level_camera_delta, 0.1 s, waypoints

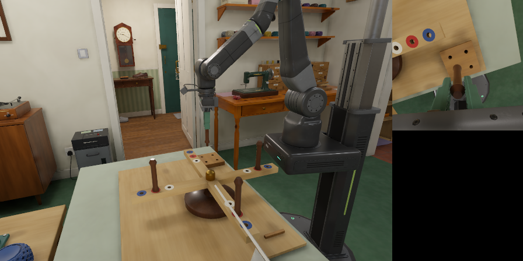R 35 284 862, 0 100 1, -8 -1 100, 20. Base. Camera 470, -1 33 94, 100 3 0

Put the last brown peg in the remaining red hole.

R474491457500501499480 B501500500
